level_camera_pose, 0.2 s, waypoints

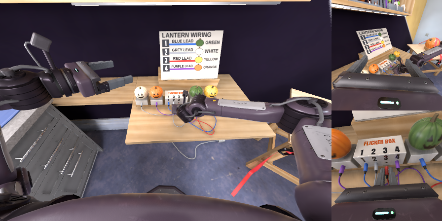R 87 515 477, -2 61 79, 100 0 2, 11. L -152 190 326, 70 19 69, 70 3 -72, 110. Base. Camera 567, 0 76 65, 100 0 0
R522629369498561579600500502011 L462547331570519569570503428110 B500500500

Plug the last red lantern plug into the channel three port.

R522629369498561579600500502000
